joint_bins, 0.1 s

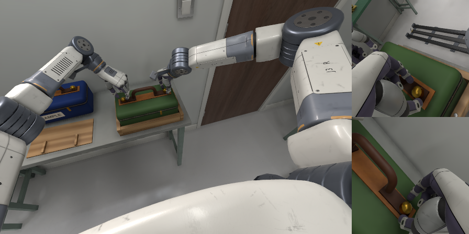R joints 100 36 -118 96 -118 43 -119, 628 -127 157, 0 0 -100, 96 29 0, 17, tips 15 25 124, 15 70 125, 6 43 74, -10 40 66, -22 39 59. L joints 78 13 -73 42 109 -93 -93, 627 73 168, 0 -1 -100, 51 86 -1, 18, tips 15 -24 125, 16 -70 125, 6 -43 74, -10 -40 66, -21 -39 59. Torso joints 731. Base. Camera 120 -22 633, 56 -18 -81, -30 -95 0

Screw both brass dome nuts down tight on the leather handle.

128 128 128 128 128 128 128 42 128 129 129 128 127 128 128 128 128 128 128 128 128 128 128 128 128 128 128 128 128 128 46 128 128 128 128 128 128 128 128 128 128 128 128 128 128 128 128 128 128 128
